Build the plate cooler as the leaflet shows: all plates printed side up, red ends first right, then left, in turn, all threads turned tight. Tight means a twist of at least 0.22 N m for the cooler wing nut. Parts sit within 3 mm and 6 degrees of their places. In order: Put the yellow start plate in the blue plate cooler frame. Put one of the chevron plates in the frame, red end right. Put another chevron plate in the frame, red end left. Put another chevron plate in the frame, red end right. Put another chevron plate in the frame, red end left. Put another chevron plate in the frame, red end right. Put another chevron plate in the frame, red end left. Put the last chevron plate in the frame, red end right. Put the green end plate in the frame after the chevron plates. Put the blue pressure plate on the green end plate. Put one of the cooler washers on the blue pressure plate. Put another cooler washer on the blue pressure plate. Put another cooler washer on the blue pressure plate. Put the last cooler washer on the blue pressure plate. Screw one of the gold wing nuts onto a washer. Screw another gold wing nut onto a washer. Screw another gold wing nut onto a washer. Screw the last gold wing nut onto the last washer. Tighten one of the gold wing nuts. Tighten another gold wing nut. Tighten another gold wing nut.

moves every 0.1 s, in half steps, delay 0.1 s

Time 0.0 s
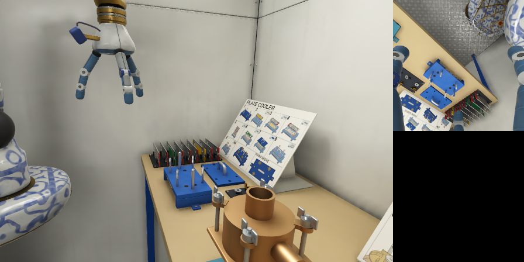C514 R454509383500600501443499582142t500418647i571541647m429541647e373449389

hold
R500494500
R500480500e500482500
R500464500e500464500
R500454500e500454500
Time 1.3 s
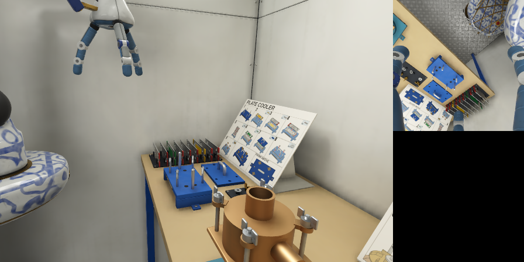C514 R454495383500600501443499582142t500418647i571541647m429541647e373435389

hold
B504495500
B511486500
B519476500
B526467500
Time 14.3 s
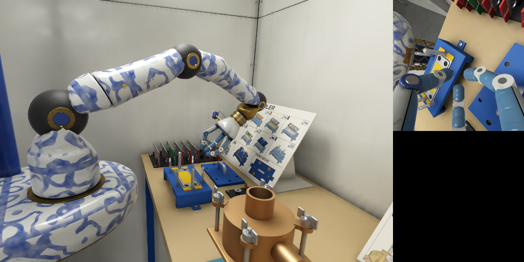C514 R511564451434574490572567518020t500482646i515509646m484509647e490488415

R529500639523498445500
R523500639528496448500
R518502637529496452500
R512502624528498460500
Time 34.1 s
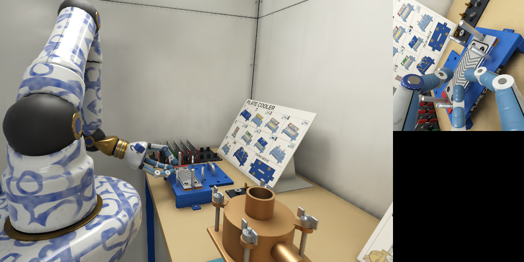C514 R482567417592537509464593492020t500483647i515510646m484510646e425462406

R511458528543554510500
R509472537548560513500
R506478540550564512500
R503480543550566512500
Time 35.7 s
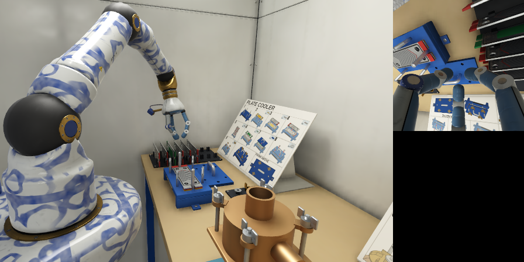C514 R484557468519596477560508580020t500482647i516510647m484509647e452467409

R549532602547562524500
R550532589544556522500
R547532572537546520500
R534534544527530513500
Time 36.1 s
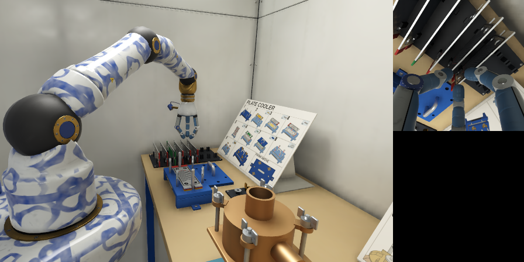C514 R492563490498600506589499546020t500482647i516510647m484509647e464480414

R520540525517516507500
R507546510
R502548501
R499538498
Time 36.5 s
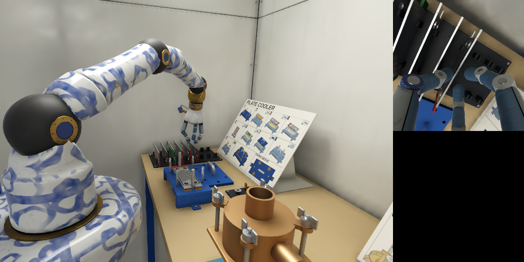C514 R497570498493598519595501532020t500482647i516510647m484509647e469486414

R499522498
R499510498
hold
R500500500
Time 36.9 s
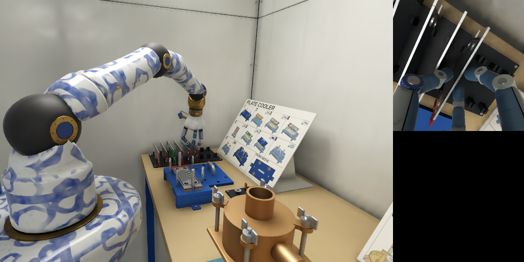C514 R497576497493598519595501533020t500482647i516510647m484509647e470488415

hold
Rt500504500i497498500m503498500
Rt500506500i495497500m505497500
hold
Rt500506500i495497500m505497500
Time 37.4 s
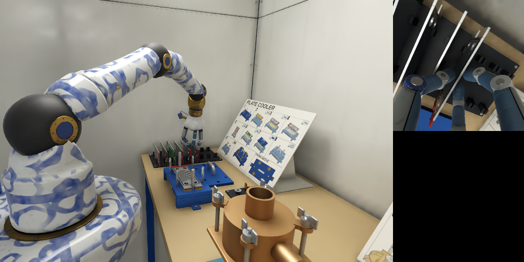C514 R497576497493598519595500533013t500487647i513508647m487508647e470488415

Rt500506500i495497500m505497500
Rt500504500i495497500m505497500
Rt500500499i494496499m501499499
Rt500507497i494495496m506496496
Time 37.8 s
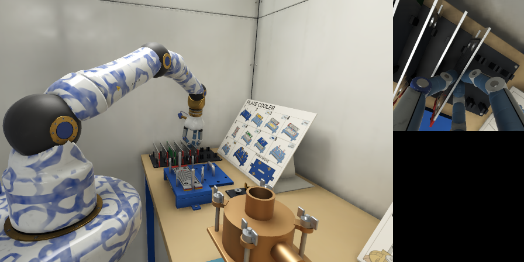C514 R497576497493598519595500533005t500490648i509506648m491506648e470488415

Rt500516492i484490489m516489489
Rt500524486i477485481m525485481
R500496500t500526483i475483477m526483478
R502484499
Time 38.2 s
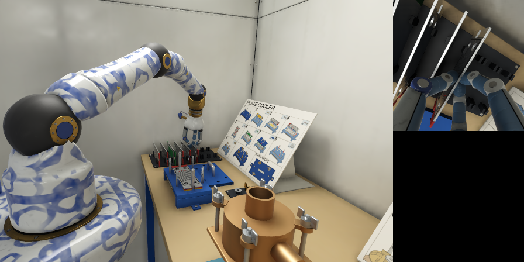C514 R497576497493598519595501533000t500492647i505505646m494505646e470488415

R502466499m524483479
R503442495499502502500t500524484
R504426486497502503500
R509432466490502509500i476482479m524482479
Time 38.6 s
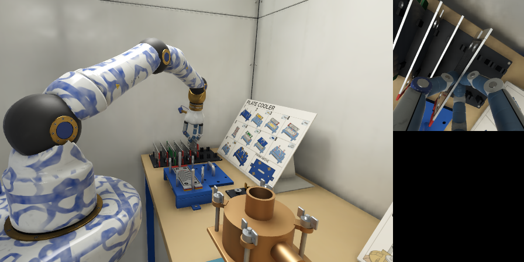C514 R497568497492598519595502532000t500492647i505505646m495505646e469485414

R512446444484502517500
R517456418479504527500
R516460395473504535500
R512464379471504542500
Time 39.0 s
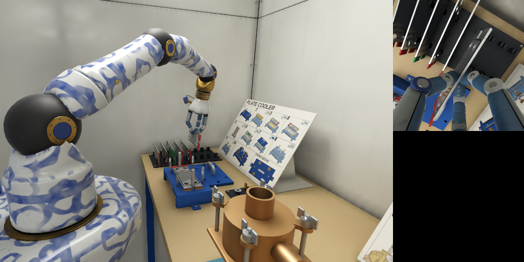C514 R500556483479597508594518529000t500492647i505505646m495505646e473480409

R508472374473502548500
R503484370474502554500
R496494368476504559500i477481479m523481480
R494508368480504566500
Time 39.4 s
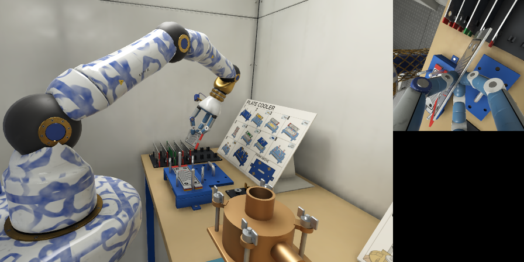C514 R500551456447584492582554520000t500492647i505505646m495505646e483478400

R493522373487504569500
R496534389492504565500
R495538407496504557500
R497532436500502542500
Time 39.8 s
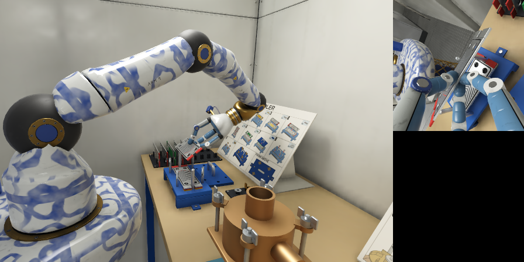C514 R498555431415551489550586513000t500492647i505505646m495505646e497484390

R501522460502502527500
R499512482500500513500
hold
Rt500525483i478481479m522481480
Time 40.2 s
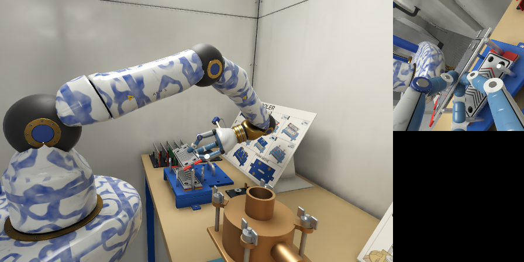C514 R498559424407537491535593513000t500492647i505505646m495505646e503491385

hold
R502500499
R501508502500498500500
R501518502498496501500
R500524500m521480481
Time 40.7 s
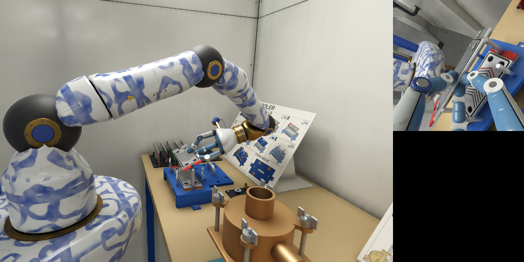C514 R498559424407537490535593513000t500492647i505505646m495505646e503492386

R500526500
R500526500
R500530500i479481480
R500538500
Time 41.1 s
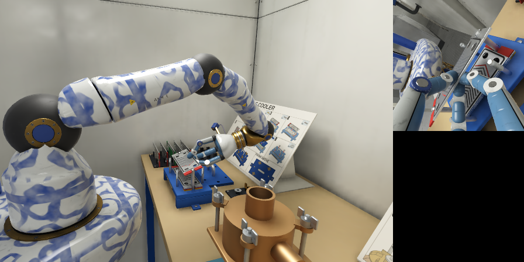C514 R498564424407536488534593513000t500491647i505504646m495504646e504497387

R500540500
R500534500
R500522500
R500510500
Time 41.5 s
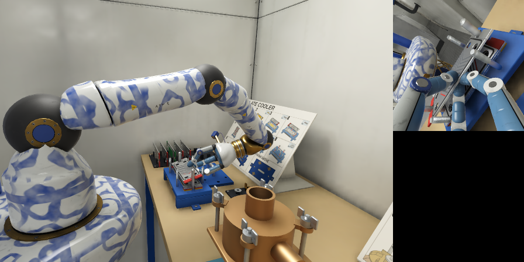C514 R498572424407536488534593513000t500491647i505504646m494504646e505503388

hold
Rt500526483i480480481m520481482
hold
Rt500520487i484484486m517487487
Rt500507496i494494496m506495496
R500498500t500499500i501500500m499500500
R500496500t500499500i501501500
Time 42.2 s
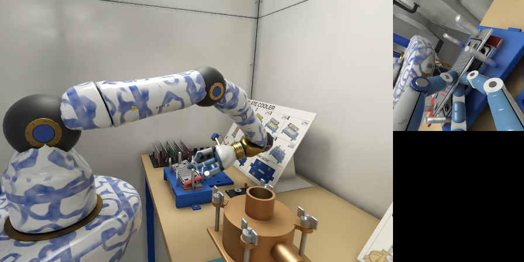C514 R498573424407536488535593513000t500491647i506505646m494504646e505504388

R504494501t500499500i502501500m499500500
R514496504t500498499i502500499m498500499
R521496506t500495499i505501499m495501499
R523486508t500493499i509502499m492503499
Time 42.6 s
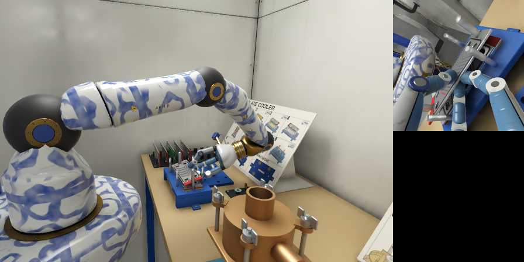C514 R499573425408536488535593513005t500488647i508507647m492506647e506504388

R519472509t500495500i507503500m492503500e506508492
R510450512499500496500i504502501m494502501
R499436519498500488500m498501501
R485444546496498474500
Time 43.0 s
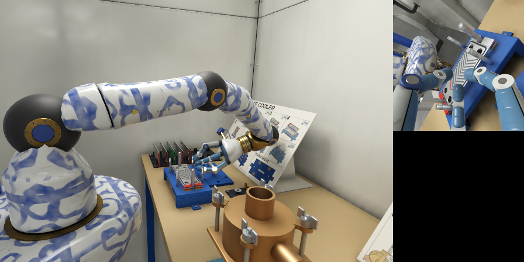C514 R504567427408537488536592513019t500482646i515509646m484509646e506505388

R477464576495498456500m501500500
R474488608500498437500
R473504627507498427500
R474510637517498424500
